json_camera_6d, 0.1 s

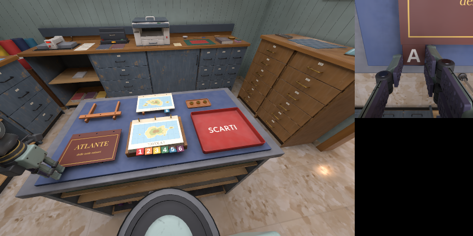R -470 205 441, 0 71 71, 99 -11 10, 29. Base. Camera 1351, 0 -71 -71
{"arm": {"position": [-0.470, 0.205, 0.441], "rotation": [-0.152, -0.698, 0.699, 0.988, -0.110, 0.105], "gripper": 0.029}, "base": [0.000, 0.000, 0.000]}

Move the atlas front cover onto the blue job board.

{"arm": {"position": [-0.470, 0.206, 0.442], "rotation": [-0.152, -0.698, 0.699, 0.988, -0.110, 0.105], "gripper": 0.040}, "base": [0.000, 0.000, 0.000]}
